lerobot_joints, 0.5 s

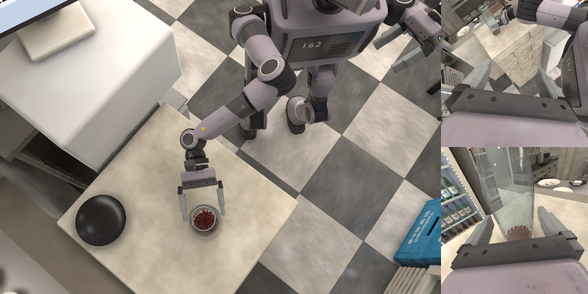R joints 119 -12 122 95 150 68 -114, 629 -441 92, 99 3 -17, 3 -100 1, 94. L joints 98 33 -27 116 -74 90 -4, 304 78 280, 30 -80 -51, -90 -6 -42, 94. Torso joints 348. Camera 741 -410 1128, -28 3 -96, 12 99 0
{"right_j1.pos": 119.5, "right_j2.pos": -11.9, "right_j3.pos": 121.9, "right_j4.pos": 95.4, "right_j5.pos": 149.8, "right_j6.pos": 68.2, "right_j7.pos": -113.7, "right_grip.pos": 100, "left_j1.pos": 97.9, "left_j2.pos": 33.3, "left_j3.pos": -27.2, "left_j4.pos": 116.2, "left_j5.pos": -73.5, "left_j6.pos": 90.0, "left_j7.pos": -3.7, "left_grip.pos": 100, "t1.pos": 348.0}

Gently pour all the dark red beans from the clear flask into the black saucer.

{"right_j1.pos": 115.9, "right_j2.pos": -10.2, "right_j3.pos": 122.1, "right_j4.pos": 86.1, "right_j5.pos": 150.9, "right_j6.pos": 62.7, "right_j7.pos": -111.2, "right_grip.pos": 57, "left_j1.pos": 97.8, "left_j2.pos": 33.3, "left_j3.pos": -27.1, "left_j4.pos": 116.1, "left_j5.pos": -73.5, "left_j6.pos": 90.0, "left_j7.pos": -3.7, "left_grip.pos": 100, "t1.pos": 347.9}
